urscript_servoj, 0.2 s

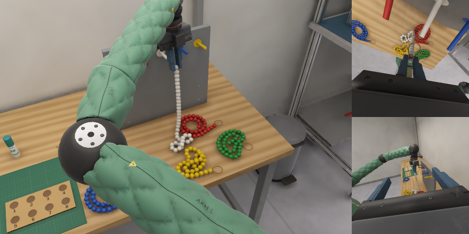R joints 38 53 19 117 -65 75 -15, 603 -443 529, 48 87 -7, 88 -48 3, 110. L joints 104 16 -88 79 -72 102 55, 813 -78 313, -13 2 -99, -19 -98 1, 14. Torso joints 594. Camera 236 500 859, 52 -51 -68, -72 -69 -3
servoj([0.6651, 0.9178, 0.3375, 2.0409, -1.1372, 1.3050, -0.2651]) # right
rq_move(0) # right
servoj([1.8092, 0.2751, -1.5326, 1.3870, -1.2573, 1.7771, 0.9615]) # left
rq_move(222) # left
set_torso([0.594])

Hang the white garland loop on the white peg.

servoj([0.6666, 0.9181, 0.3357, 2.0404, -1.1375, 1.3047, -0.2648]) # right
servoj([1.8090, 0.2653, -1.5313, 1.3672, -1.2722, 1.7984, 0.7920]) # left
rq_move(255) # left
